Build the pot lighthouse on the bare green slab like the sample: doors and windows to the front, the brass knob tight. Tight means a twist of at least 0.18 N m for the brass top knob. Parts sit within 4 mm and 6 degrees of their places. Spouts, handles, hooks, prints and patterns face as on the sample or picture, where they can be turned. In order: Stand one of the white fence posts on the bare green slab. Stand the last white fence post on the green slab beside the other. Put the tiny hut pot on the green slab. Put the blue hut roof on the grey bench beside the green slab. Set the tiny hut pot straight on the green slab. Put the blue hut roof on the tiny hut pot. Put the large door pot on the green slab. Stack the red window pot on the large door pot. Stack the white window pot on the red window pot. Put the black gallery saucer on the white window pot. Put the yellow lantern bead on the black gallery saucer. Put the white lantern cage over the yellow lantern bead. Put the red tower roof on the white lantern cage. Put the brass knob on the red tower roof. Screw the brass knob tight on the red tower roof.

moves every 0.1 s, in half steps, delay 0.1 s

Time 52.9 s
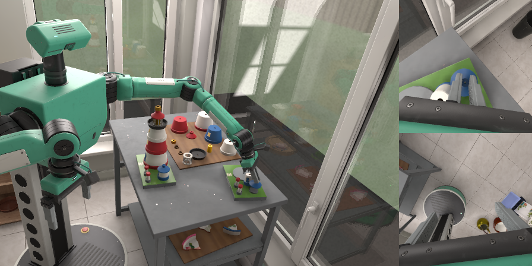C530 R431647394500600500464500407110e348608355 L589712526546586479458500409013e501638602

hold
hold
L498498504
hold
hold
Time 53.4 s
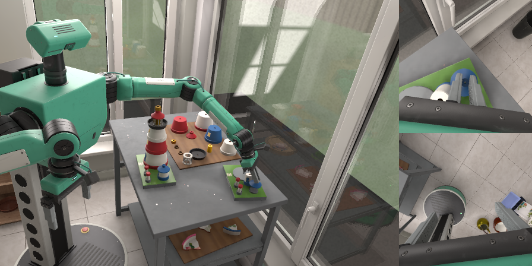C530 R431647394500600500464500407110e348608355 L589712526546586479458500409013e501638602

hold
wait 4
L498482501e502490496
L498462501e500480500
L496450501e500478503
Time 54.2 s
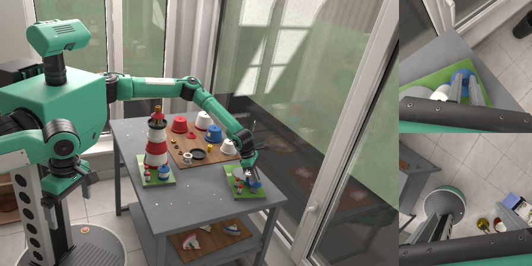C530 R431647394500600500464500407110e348608355 L589710526546586479458500409013e501636603

L487456502500498500500
L461470505500492500500
L434484509500488500500
L411494512500484500500
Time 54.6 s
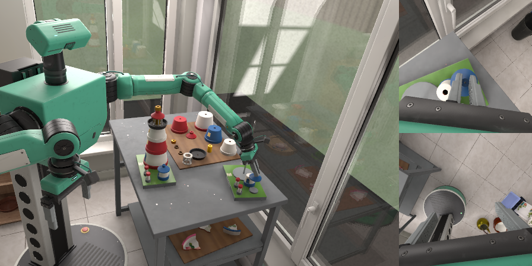C530 R431647394500600500464500407110e348607355 L584702527547586480461500408013e498632608

L398498514501482502500
L394506515501482502500e481496537
L396518516500482500500e481502534
L408542511500484500500e488512521
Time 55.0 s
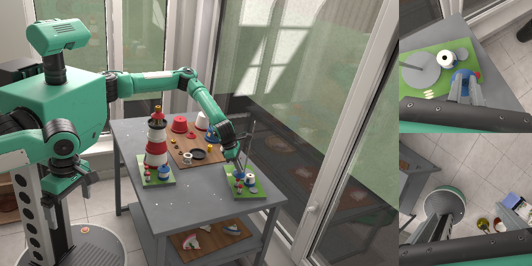C530 R431647394500600500464500407110e348607355 L563703530549586487473500404013e494631618

L427568510500486503500e497526502
L452580506500490503500e502536496
L471582504e506536488
L487564502
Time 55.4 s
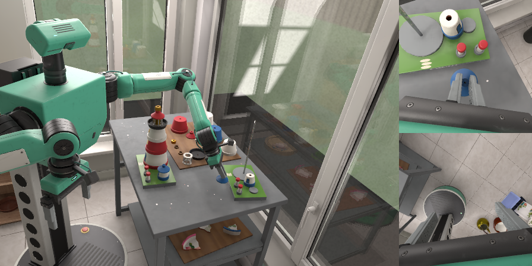C530 R431647394500600500464500407110e348607355 L550718531549587491482500402013e493637618

L494542502
L497520502
hold
hold
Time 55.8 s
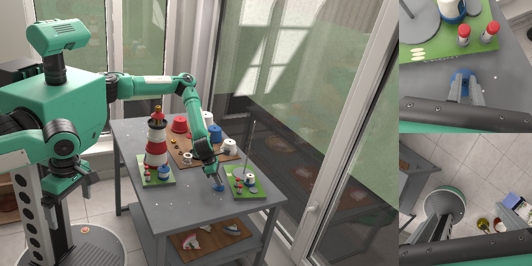C530 R431647394500600500464500407110e348607355 L549726532549587491482500402013e494640617

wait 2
L498502501
L498506501
L497508500
L497510500499498498500
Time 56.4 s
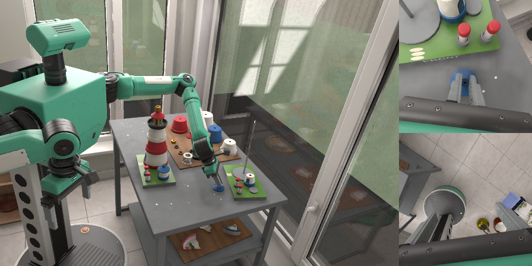C530 R431647394500600500464500407110e348607355 L549727532549587491482500402013e494640617

L500510500
L498498501500500500500
hold
hold
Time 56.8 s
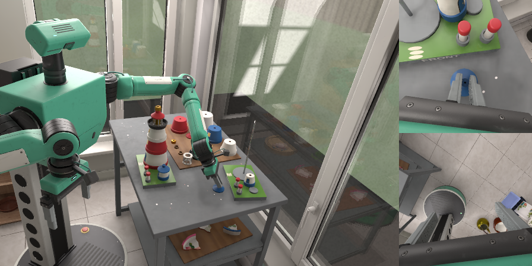C530 R431647394500600500464500407110e348607355 L548727531550586491483500402013e494641617

hold
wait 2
L498498501500500500514
hold
hold
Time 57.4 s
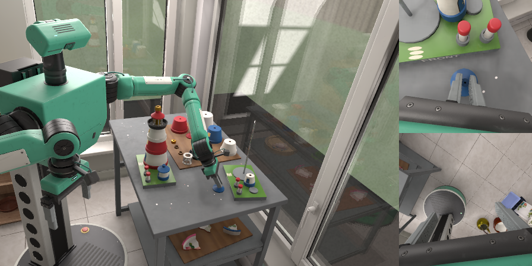C530 R431647394500600500464500407110e348607355 L549727531550586491483500402027e494641617

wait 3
L498496501
L497480502
L495462504
L504450505500496497500
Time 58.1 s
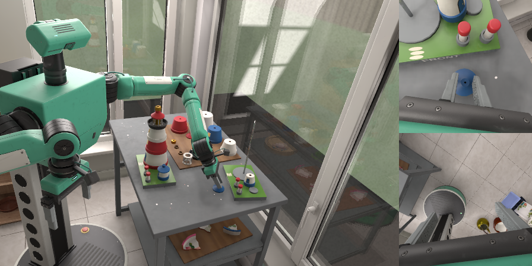C530 R431647394500600500464500407110e348607355 L548725532550586491483500402027e493639618

L520444507499490496537
L547448509498484494500
L569458515500476493500e515482476
L587464519500472490500
